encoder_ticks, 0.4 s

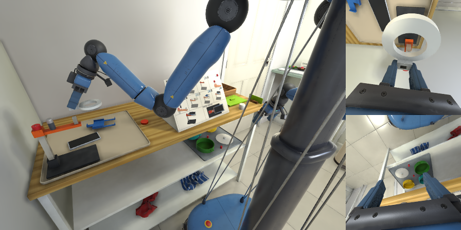R joints -6 -49 137 -2 -68 6, 226 -208 42, 35 0 -94, 0 100 0, 94. L joints 62 26 110 -20 -106 23, 268 728 270, -8 56 -82, -99 -11 2, 32. Torso joints 780. Base. Camera -391 513 538, 83 -24 -50, -29 -96 -1
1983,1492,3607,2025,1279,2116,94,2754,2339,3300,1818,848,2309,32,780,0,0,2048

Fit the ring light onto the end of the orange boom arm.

1986,1492,3607,2026,1280,2112,94,2755,2347,3239,1780,896,2386,24,780,0,0,2048
